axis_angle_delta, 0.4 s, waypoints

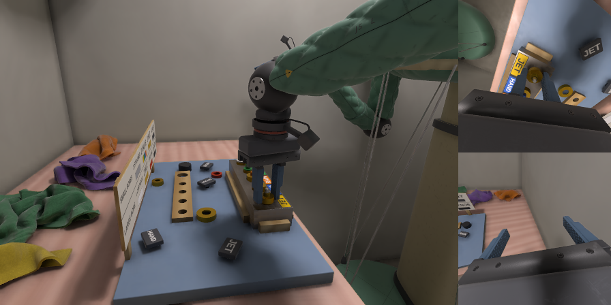R 595 -126 300, 93 -6 -37, 7 -94 34, 110. L 558 468 83, 0 0 -100, 86 51 0, 29. Camera 577 941 322, 11 -94 -31, -99 -12 1

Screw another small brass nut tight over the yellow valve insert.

right position: 0.0 0.0 0.0
left position: 0.0 0.0 0.0; rotation: 0.00 0.00 -1.00 27.6; gripper: 2.2
